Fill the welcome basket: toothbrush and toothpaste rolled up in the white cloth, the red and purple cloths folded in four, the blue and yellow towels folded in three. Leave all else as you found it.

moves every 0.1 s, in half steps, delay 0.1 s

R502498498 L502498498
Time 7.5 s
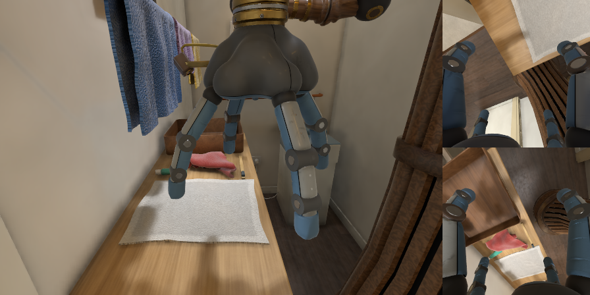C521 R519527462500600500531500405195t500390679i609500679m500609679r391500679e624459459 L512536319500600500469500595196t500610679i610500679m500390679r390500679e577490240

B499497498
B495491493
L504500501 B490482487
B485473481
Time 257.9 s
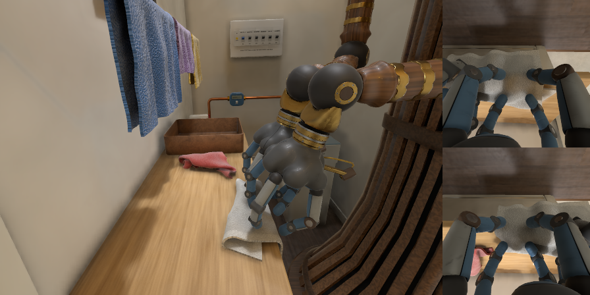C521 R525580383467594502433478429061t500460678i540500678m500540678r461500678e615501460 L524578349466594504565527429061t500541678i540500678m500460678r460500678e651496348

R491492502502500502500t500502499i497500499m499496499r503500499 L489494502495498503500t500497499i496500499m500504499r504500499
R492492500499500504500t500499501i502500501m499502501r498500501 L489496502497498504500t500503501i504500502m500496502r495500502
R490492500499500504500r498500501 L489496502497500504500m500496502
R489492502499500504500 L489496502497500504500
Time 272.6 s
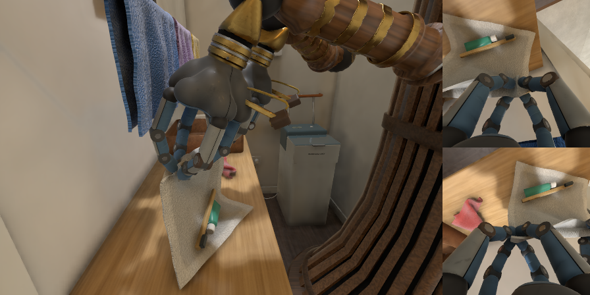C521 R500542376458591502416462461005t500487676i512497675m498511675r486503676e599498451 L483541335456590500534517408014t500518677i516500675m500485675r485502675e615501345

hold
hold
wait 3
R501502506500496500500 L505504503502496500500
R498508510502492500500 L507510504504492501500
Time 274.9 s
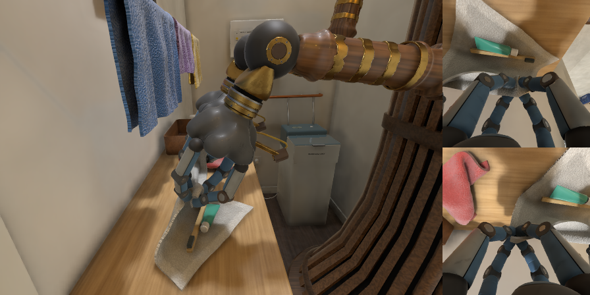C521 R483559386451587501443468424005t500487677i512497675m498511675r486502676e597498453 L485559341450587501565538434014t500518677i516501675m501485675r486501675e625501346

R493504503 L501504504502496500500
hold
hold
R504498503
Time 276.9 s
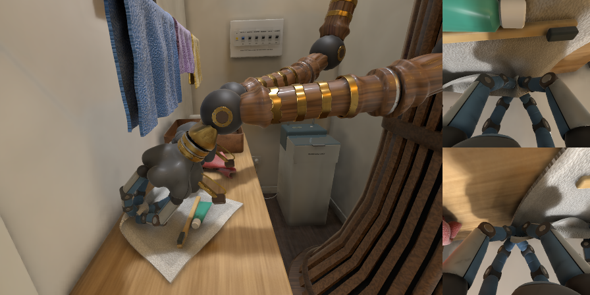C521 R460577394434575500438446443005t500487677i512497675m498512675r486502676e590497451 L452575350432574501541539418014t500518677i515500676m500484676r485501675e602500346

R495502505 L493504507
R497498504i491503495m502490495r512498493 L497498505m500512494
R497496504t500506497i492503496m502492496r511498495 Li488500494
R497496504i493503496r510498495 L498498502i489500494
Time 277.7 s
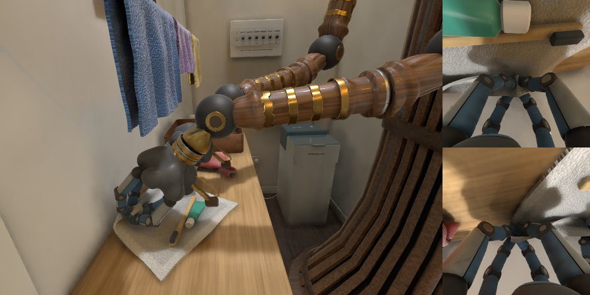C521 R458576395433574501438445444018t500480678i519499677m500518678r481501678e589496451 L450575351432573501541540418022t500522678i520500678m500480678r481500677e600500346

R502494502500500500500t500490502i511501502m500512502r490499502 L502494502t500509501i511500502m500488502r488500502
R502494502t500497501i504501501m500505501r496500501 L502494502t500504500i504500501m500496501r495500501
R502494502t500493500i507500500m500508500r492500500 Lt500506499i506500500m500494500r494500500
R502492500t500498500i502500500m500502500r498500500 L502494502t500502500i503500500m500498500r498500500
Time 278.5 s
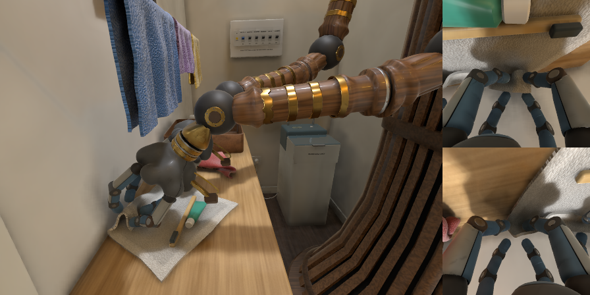C521 R458574395433574501438445443042t500469679i531500679m500531679r469500679e589497451 L450573351432573501541540418044t500532679i532500679m500468679r468500679e601500346

R502490502t500494500i506500500m500506500r494500500 L502488502t500505500i505500500m500495500r495500500
R504488501t500498500i503500500m500503500r498500500 L504486501498502500500t500503500i503500500m500497500r497500500
R513484495498502498500t500496500i504500500m500505500r496500500 L511484496t500503500i503500500m500497500r497500500
R525478487495504493500i503500500m500503500 L523480488496502497500t500502500i503500500m500497500r497500500
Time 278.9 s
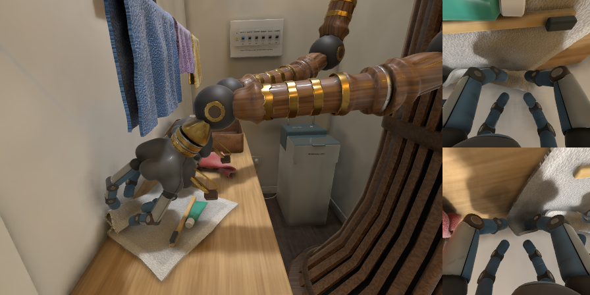C521 R459571394434575501437446444052t500464679i535500679m500535679r465500679e590497452 L451570351432573501541539417053t500536679i536500679m500464679r464500679e602500346

R538472481495506487500r497500500 L535474480495506497500
R548468477495506485500t500498500i502500500m500502500 L542472476495508495500t500502500
R546470475495506487500r498500500 L540474475495506495500t500501500
R537476479496506489500 L531478480495504497500
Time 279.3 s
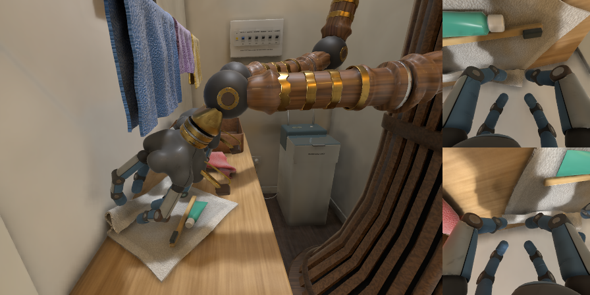C521 R469565389442581500430450449057t500461679i538500679m500538679r462500679e593497452 L459565346435576501538534414057t500539679i538500679m500462679r462500679e609501346

R520486490 L516488489496504497500
hold
R500500502500500498500
L502498502
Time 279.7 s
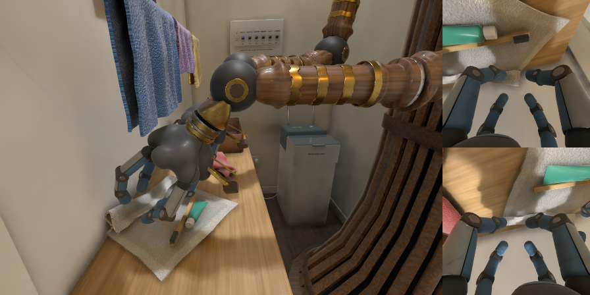C521 R471564388444583501428452451058t500461679i538500679m500539679r461500679e592497451 L461564344436577501537532413057t500539679i538500679m500462679r462500679e610501345

hold
R504498501
hold
hold
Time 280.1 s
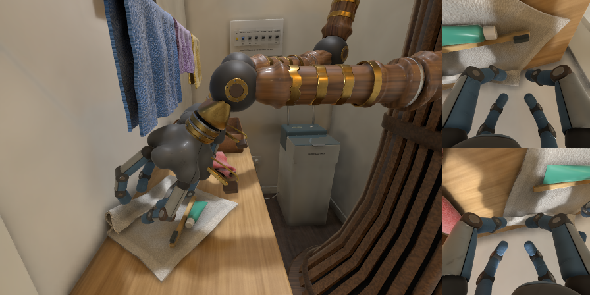C521 R471564387444583501427452451058t500461679i538500679m500539679r461500679e592497451 L461564344436577501537532413057t500539679i538500679m500462679r462500679e611501345

R502498500
hold
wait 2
R514498491500506498500 L507498493500504498500
R527498479501510496500 L513498486501510494500
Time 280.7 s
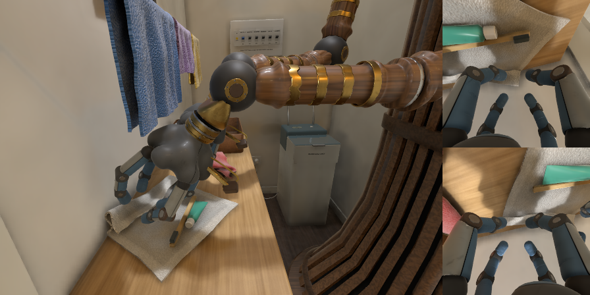C521 R473564386445584502426453453058t500461679i538500679m500539679r461500679e592497451 L462564343437577503535532412057t500539679i538500679m500462679r462500679e611501345

R533498470503512496500 L516500481502514492500
R537502469505516495500 L515500476502514490500
R542504464505518495500 L517502475502516488500
R543504460505518495500t500501500m500499500r501500500 L517502475504518489500i499500500m500501500
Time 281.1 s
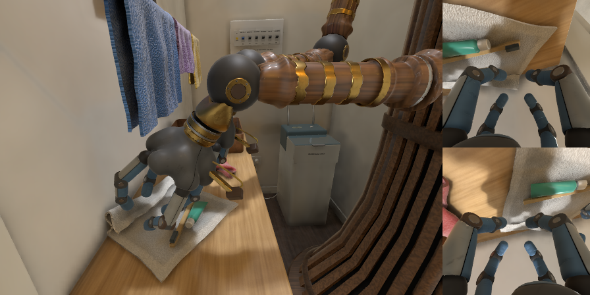C521 R480565379448585510420456460058t500461679i538500679m500539679r461500679e590496446 L465564339443581510528531409057t500539679i538500679m500462679r462500679e609501344

R545504460506518493500 L520504473504518489500m501500500
R542502462506518493500 L520504473504518489500
R542504464505518495500 L517504475506518491500
R540506465505516495500 L517506479506516491500
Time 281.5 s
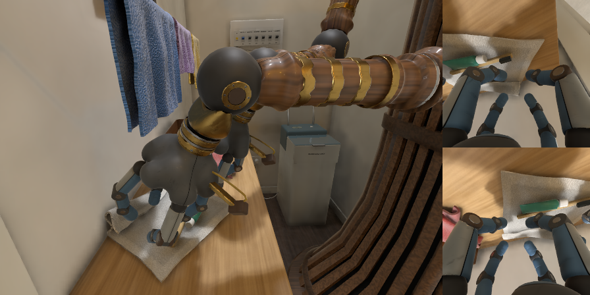C521 R489566370454586521413461470056t500462679i538500679m500538679r462500679e586493438 L469566333451585521518533407057t500539679i538500679m501462679r462500679e605501343

R535508470505512495500 L516508481504514493500i501500500m499500500
R529508477505510497500 L513508484504512493500
R522506484502508498500 L510508490503508495500
R514508491500506498500 L506506493
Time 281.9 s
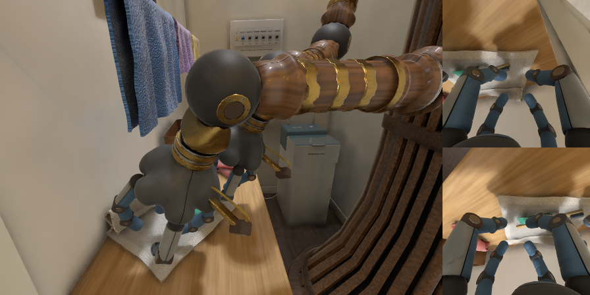C521 R495568365458586528410464476056t500462679i538500679m500538679r462500679e583490431 L472568329458586528511535407057t500539679i538500679m500462679r462500679e601500342

R507510497 L504510499500502498500
R504514501 L502514500
R504520503 L502518500
R502522502 L504522503
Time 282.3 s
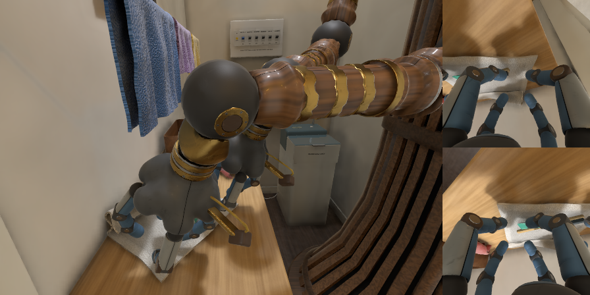C521 R496572364459587528409464477056t500462679i538500679m500538679r462500679e582489429 L472572329459587528510535407057t500539679i538500679m500462679r462500679e600500341

R502522500 L502522502
R502520500 L502520500
R502514502 L504514501
R502508502 L504508503
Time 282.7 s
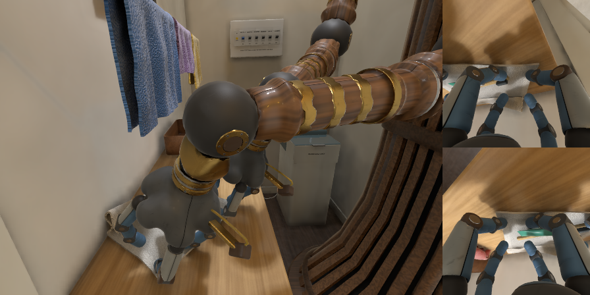C521 R496577364459587528409464477056t500462679i538500679m500538679r462500679e581488428 L472577328459587528510535407057t500538678i538500679m500462679r462500679e599500341

R503504505500498500500 L505504505500498500500
R504502511500496500500 L509502508500496500500
R505500517500492500500t500498501 L516500511500492500500
R507500524500488500500i500499501 L524500515500488500500t500501501i501501501
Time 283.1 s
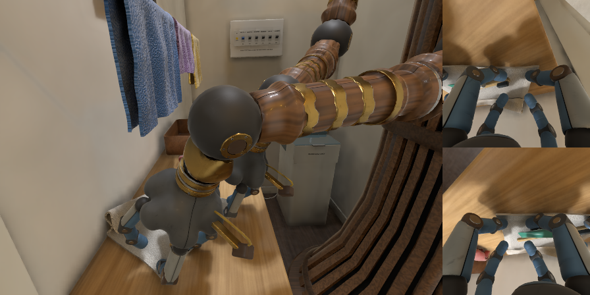C521 R496577365458587527410465474055t500463678i538501678m500538679r462500679e583489431 L473577329458587527514535407056t500537678i537500678m500462679r462500679e602500342

R508502530500486500500 L529500518500486500500
R510500533500484500500 L533500521500484500500
R511500535500482502500t500497501 L534500521500482500500
R511502535500480502500 L536500522500480500500
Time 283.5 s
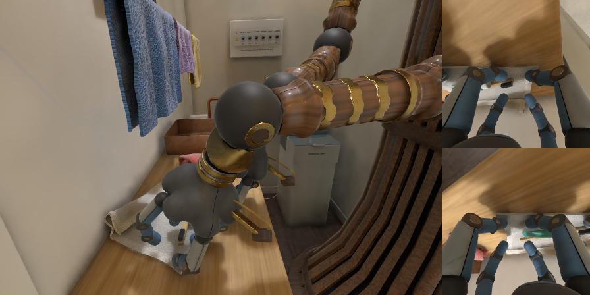C521 R498577371455587521414464463056t500463679i538500679m500538679r462500679e589494440 L479577333455587521525535410056t500537679i537500679m500462679r462500679e611501344

R512502533502480500500 L539502520500480500500i502500501
R510502533502480500500i501499500 L539502520502480502500t500502501
R511502529500482500500t500497501 L539502520502482500500
R511502527500482502500 L537502518500482500500i503500500
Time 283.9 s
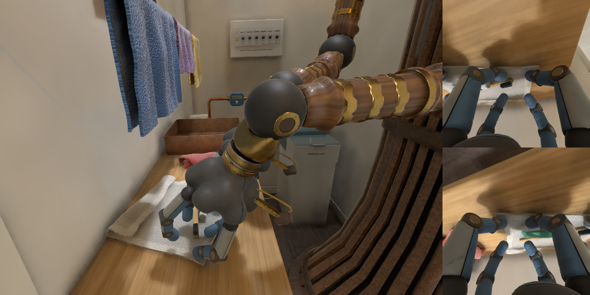C521 R500577377453587514420465451056t500462679i538500679m500538679r462500679e597498448 L487577336452587515538535414056t500537679i537500679m500462679r462500679e622501346

R512502523502482502500 L536502515500482500500
R512502521502482500500i501499500 L538502514500482500500
R513502519500480500500 L540502512500480500500t500503501i503501501
R515502517500480500500 L542500513502480500500
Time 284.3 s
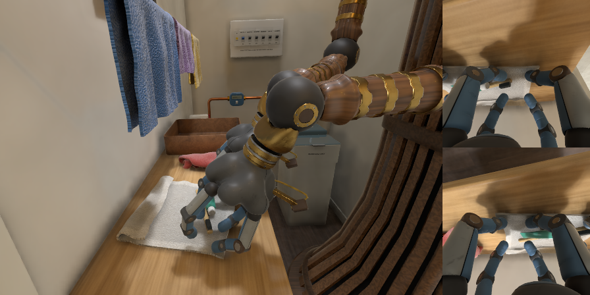C521 R502577380451587507428465440056t500462679i538500679m500538679r462500679e604500453 L495577338450587507550535420056t500537679i538499678m500462679r462500679e632500347

R517502516500482500500t500497501 L542502513502480500500
R517502516500482500500t500496501 L543502511500482500500
R516502511500486502500 L541502510500488500500
R518502510500492502500 L537502508500492500500t500503501
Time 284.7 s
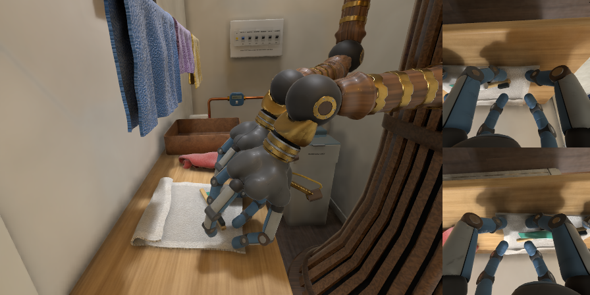C521 R505577382450587501437464431056t500462678i538500679m500538679r462500679e610501458 L503577340450586501559535427056t500538679i538500679m500462679r462500679e641498349

R523502507 L538502506i502501501
R527502506500498500500 L536502503500498500500
R532502502 L536502503t500503501e528490512
R534502503 L536502503
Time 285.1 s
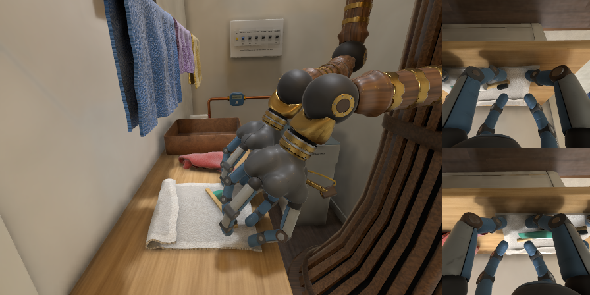C521 R510577383450587500438464430057t500462679i538500679m500538679r462500679e614501460 L511577340450586500560535429056t500538679i538500679m500462679r462500679e648496351

R536502503 L534502503i502502501
R534502503i502499501 L530502502
R528502504 L524502503
R522502502t500497502i502500501 L516502501t500504500
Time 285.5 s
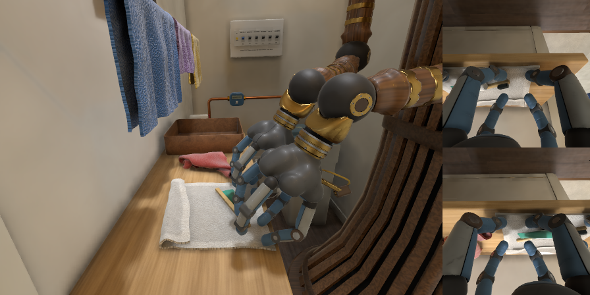C521 R516577383450586500438464430057t500462679i538500679m500538679r462500679e618501462 L516577341450586500561535429057t500538679i538500679m500462679r462500679e653495352

R514502503 L510502500
L506502501t500503501
hold
Lt500499500i497500499m500504499r503500499
Rt500496501 Lt500495498i491500497m500509497r508500497
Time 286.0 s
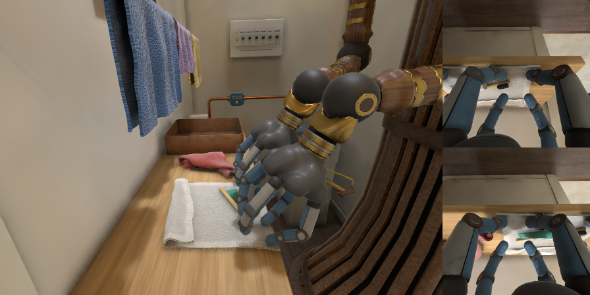C521 R518577383450587500438464430056t500462679i538500679m500538679r462500679e619501463 L517577340450586500561535429057t500539679i538500679m500462679r462500679e654494352

L505498507502502500500t500493497i488500495m500512495r511500496
L505492513504502501500t500495498i491500497m500509497
Ri502499500 L505486517506502499500t500503502i507500503m500493503r494500503
L502486521508504500500t500506503i508500504m500492504r493500504
